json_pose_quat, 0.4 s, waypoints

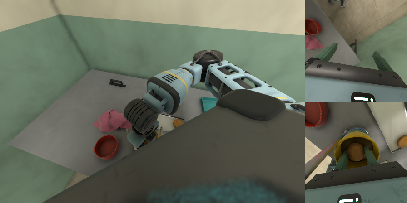R 282 -76 128, 0 0 -100, 35 -93 0, 48. L 331 436 344, 0 0 -100, 0 100 0, 110. Base. Head -29 52. Camera 144 -36 573, 54 -30 -78, -48 -88 0
{"right": {"position": [0.282, -0.076, 0.128], "rotation": [0.000, -0.984, -0.180, 0.001], "gripper": 0.048}, "left": {"position": [0.331, 0.436, 0.344], "rotation": [0.000, 0.000, 1.000, 0.000], "gripper": 0.110}, "base": [0.000, 0.000, 0.000], "head": [-0.500, 0.901]}

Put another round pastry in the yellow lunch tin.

{"right": {"gripper": 0.063}}
